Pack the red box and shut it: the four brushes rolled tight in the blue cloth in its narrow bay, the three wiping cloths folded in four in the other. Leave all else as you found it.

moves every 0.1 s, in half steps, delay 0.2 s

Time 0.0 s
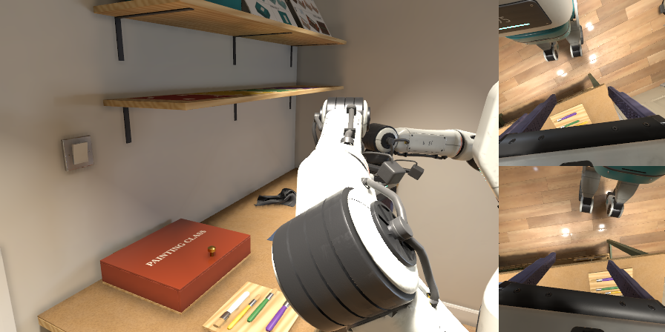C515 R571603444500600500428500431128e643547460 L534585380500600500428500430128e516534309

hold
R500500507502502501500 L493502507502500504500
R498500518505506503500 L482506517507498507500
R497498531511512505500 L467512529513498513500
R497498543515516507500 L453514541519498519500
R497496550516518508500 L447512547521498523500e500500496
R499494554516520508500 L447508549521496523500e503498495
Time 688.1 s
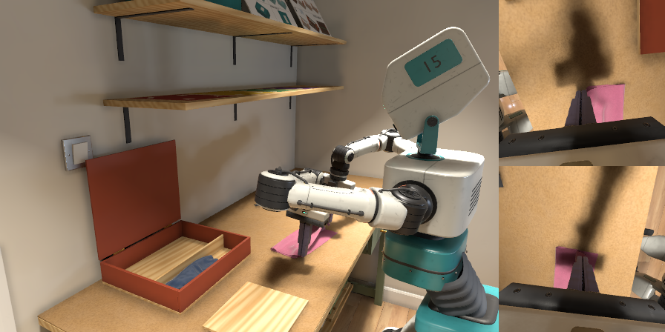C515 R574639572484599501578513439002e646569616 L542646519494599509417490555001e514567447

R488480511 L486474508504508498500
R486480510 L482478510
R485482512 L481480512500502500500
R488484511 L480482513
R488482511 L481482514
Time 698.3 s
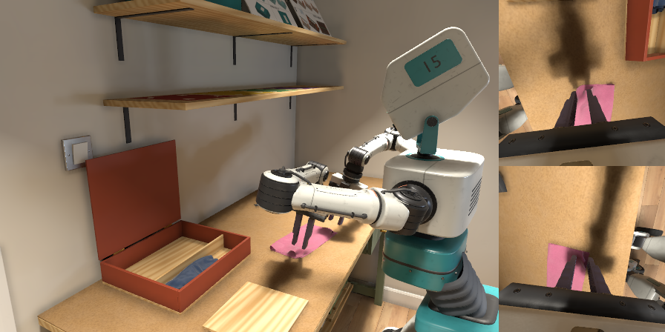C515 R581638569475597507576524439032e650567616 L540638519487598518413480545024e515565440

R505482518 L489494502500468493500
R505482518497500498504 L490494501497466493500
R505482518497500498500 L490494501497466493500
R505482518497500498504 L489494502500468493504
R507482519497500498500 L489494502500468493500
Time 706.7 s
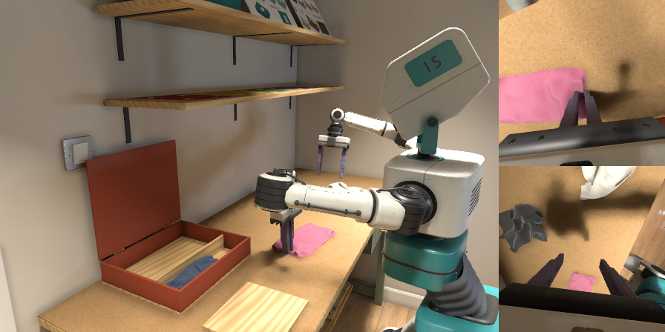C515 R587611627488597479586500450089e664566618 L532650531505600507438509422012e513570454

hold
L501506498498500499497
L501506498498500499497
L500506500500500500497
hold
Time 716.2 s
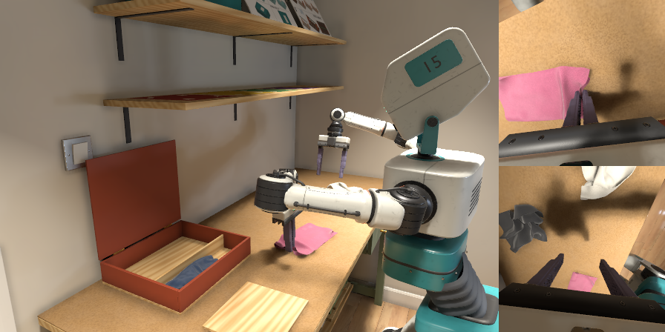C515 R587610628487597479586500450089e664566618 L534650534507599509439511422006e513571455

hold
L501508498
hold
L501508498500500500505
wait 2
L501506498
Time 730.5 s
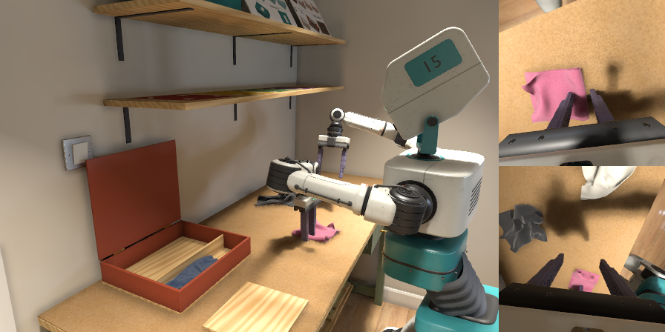C515 R587611628488597479586500450089e664566618 L554650557504600506438507422041e523569485

hold
L502506501500500500496
L503506502
L504506505
L506504506501500498500
L504504505502500497496
L504504505
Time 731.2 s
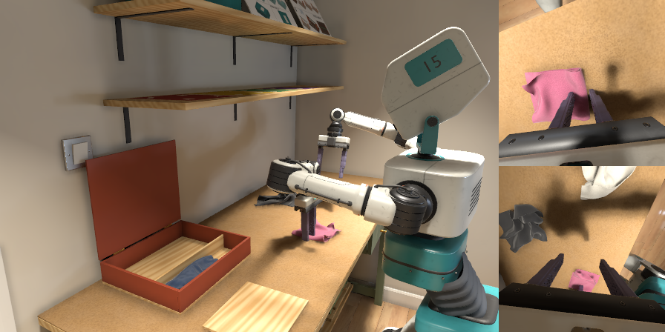C515 R587611628488597479586500450089e664566618 L554650558504600506438507422037e523569486

L504504505503500499496
L506504506504500498500
L506506506502500497496
L506506506503500495500
L506506506505500496496
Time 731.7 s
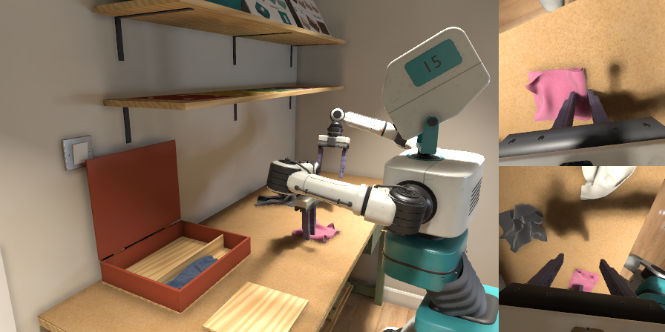C515 R587610628488597479586500450089e664566618 L555650559506600508439510422026e523570486

L507504507505500496500
L507504507505500496496
L507504507505500496500
L506504506504500498496
L506504506
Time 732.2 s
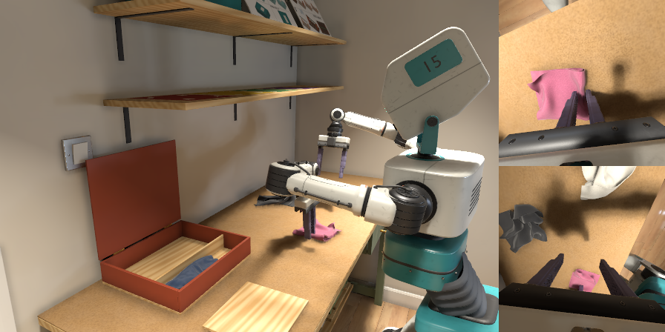C515 R587611628488597479586500450089e664566618 L556650560508599511439513422021e522571485

L504504505501500498496
hold
L502504501501500498496
hold
L500504500500500500497
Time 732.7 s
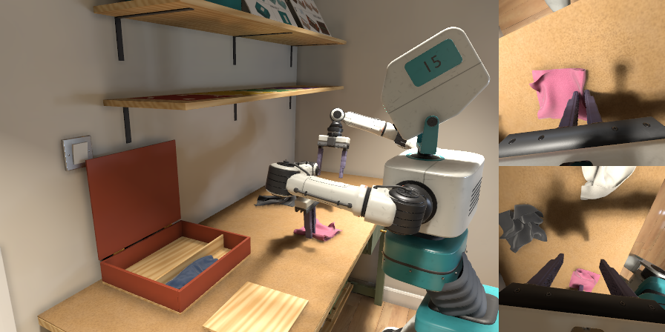C515 R587611628488597479586500450089e664566618 L557650561509599512439515422012e522571485

L500506500
L502506501500500500497
hold
L500506500498502499497
hold
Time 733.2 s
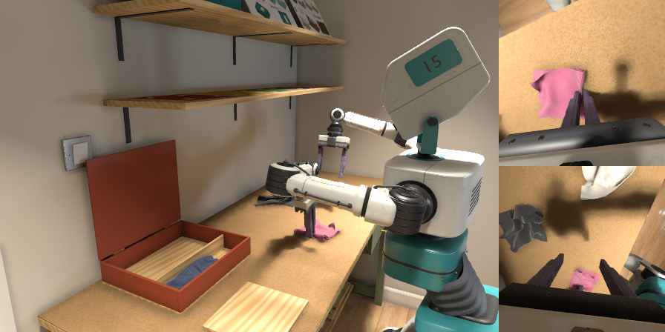C515 R587610628488597479586500450089e664566618 L557650561509599513439516422009e522571484

L501506498500500500500
hold
hold
L500506500497500501497
L500506500497500501505
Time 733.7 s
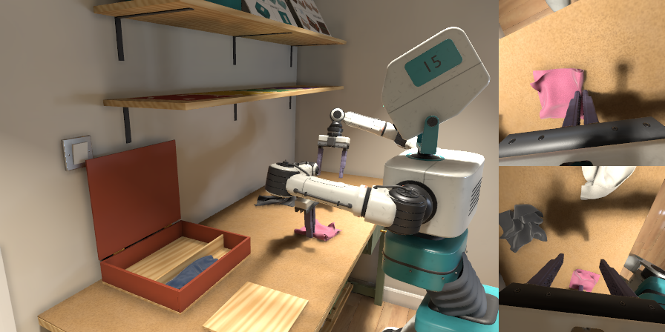C515 R587610628488597479586500450089e664566618 L557650561509599513439516422007e521571484

L502508501500500500505
hold
L500506500
hold
hold
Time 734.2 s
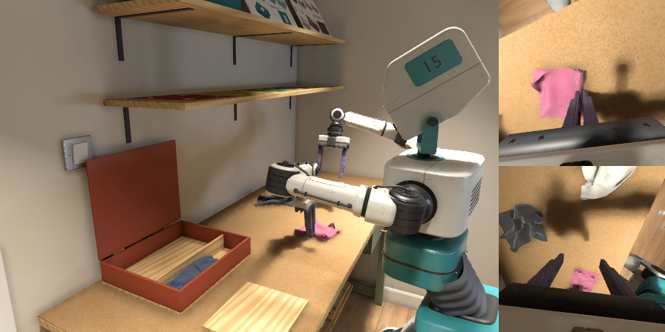C515 R587611628488597479586500450089e664566618 L557650561509599513439516422006e521571484

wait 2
L503490502497500501500
L506478506496500502500
L510462511495500504500
L509446513493500503500
L508438510493502503500
L506438506496504502500
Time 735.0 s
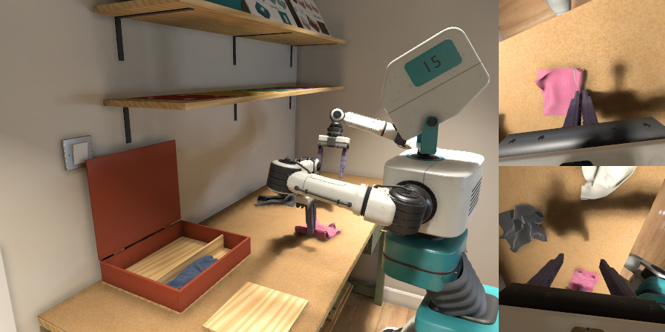C515 R587611628488597479586500450089e664566618 L558645562508599511439513422005e523569487

L497438501498506503500
L493436496498508503500e509464496
L493436493496508502500e509464496
L491438492497508501500e508468495
L489442491499510502500
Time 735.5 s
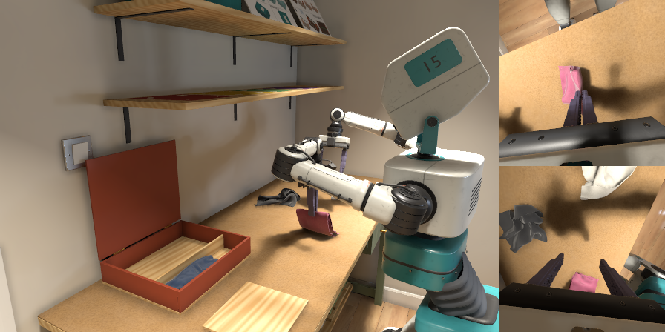C515 R587611628488597479586500450089e664566618 L558628563505600507435509424005e527560489

L484446488498512503500
L474460477496516507500
L460478465496522510500
L455486459497524508500
L455486459496524507500
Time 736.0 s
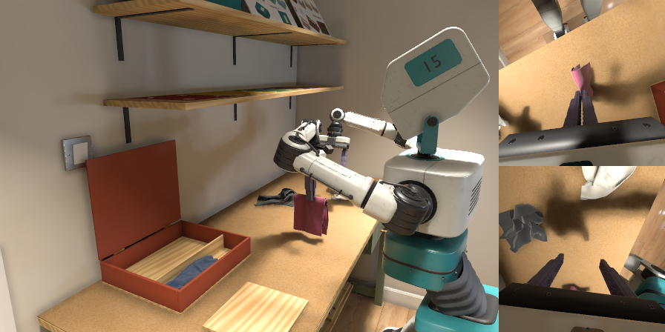C515 R587611628488597479586500450089e664565618 L554613560503600504427505432005e528553486

L456486460495524508500
L456486460496526510500e491488466
L456484460496526510500
L456484460496524510500
L456486460496524510500
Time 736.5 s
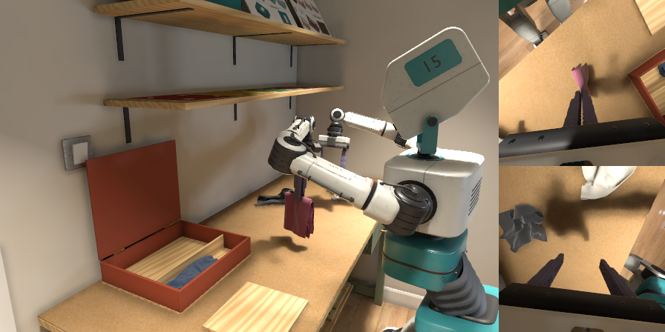C515 R587611628488597479586500450089e664566618 L542609549496600501413497451005e523552477

L456486460495526508500
L455486459495526508500
L456486460496524510500
L456484460496524510500
L456484460495524508500e495494459
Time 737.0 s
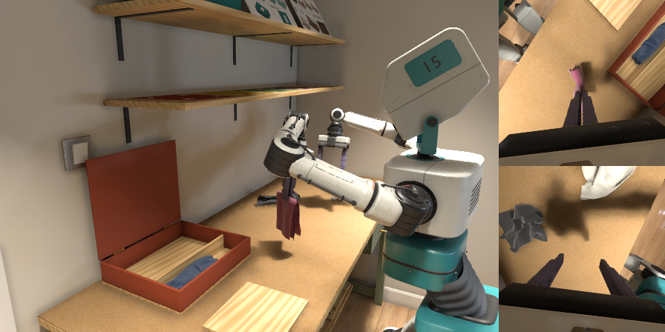C515 R587611628487597479586500450089e664566618 L530605538488599500404488473005e520552466

L455486459496524510500
L455486459496524510500
L456484460495524508500
L456486460496524510500
L455492459499520509500
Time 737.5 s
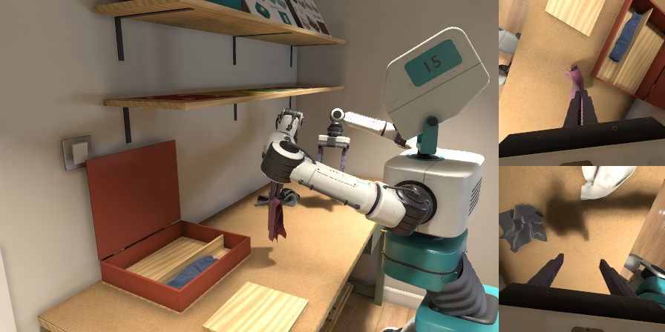C515 R587611628488597479586500450089e664566618 L517601527479598501402479496005e518552454

L453496458499516509500
L450498459502512508500
L452500460502510508500e502512444
L450500459502510508500e504514446
L450500459501510510500e505516447
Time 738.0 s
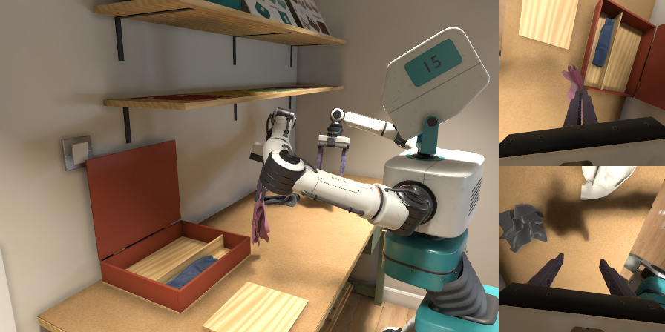C515 R587611628487597479586500450089e664566618 L505599516472596505405471513005e517555441

L452500460502512508500
L450500459504512509500
L451500457504510509500
L451500457502510508500
L450500459502510508500
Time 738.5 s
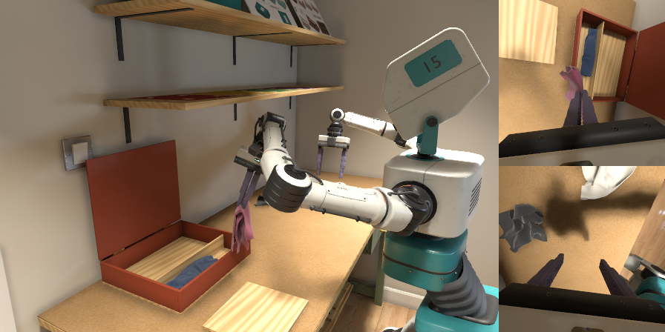C515 R587611628488597479586500450089e664566618 L491599505465593510410464523005e519560427

L450500459504510509500
L453500458502510511500
L452500460502512511500
L452500460502512508500
L450500459502510508500
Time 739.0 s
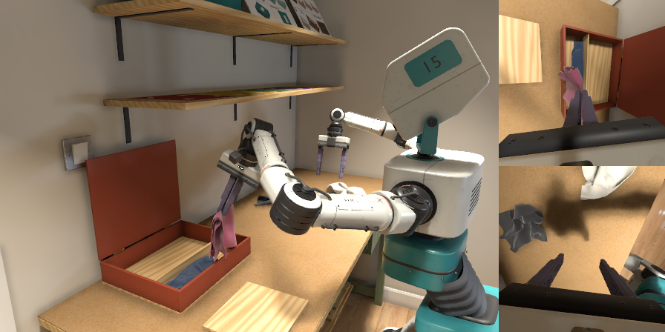C515 R587611628487597479586500450089e664566618 L477599493459590516416456530005e522566415

L450498459504510509500
L451498457504510509500
L451500457504510509500
L454500461502510508500
L461500468502508508500
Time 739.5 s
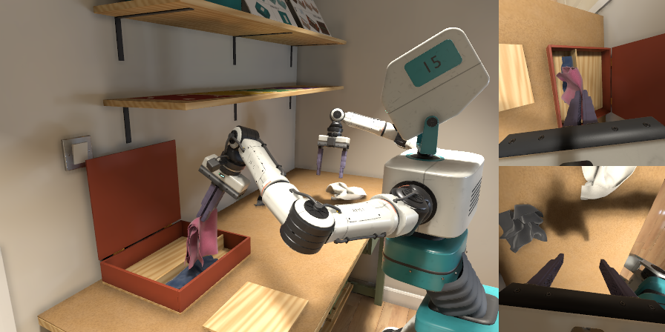C515 R587611628487597479586500450089e664566618 L464599482454586523423448537005e526571405

L472500477501506506500
L486500489
L496500495
L500500500499500502500
hold
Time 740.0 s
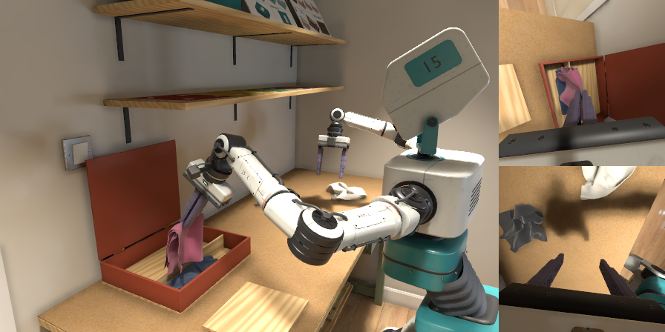C515 R587611628488597479586500450089e664566618 L455599475451583528428444542005e529574401

L500500500
hold
hold
hold
hold
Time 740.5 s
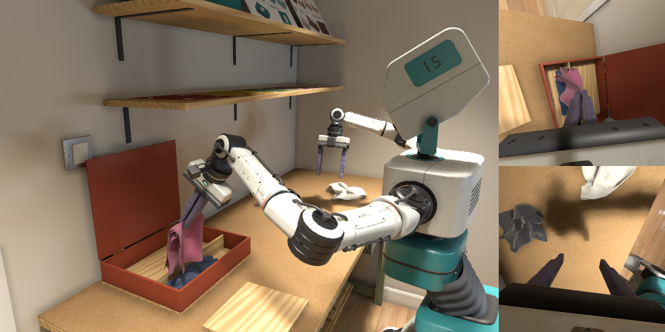C515 R587611628488597479586500450089e664566618 L455599475451583528429444542005e529574401

hold
hold
hold
hold
hold
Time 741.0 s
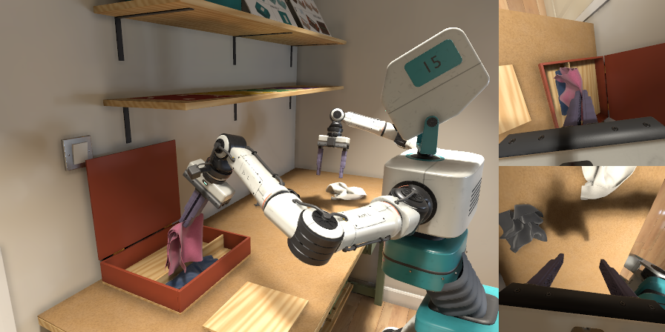C515 R587611628488597479586500450089e664566618 L455599475451583528429444542005e529574401

hold
hold
hold
hold
hold
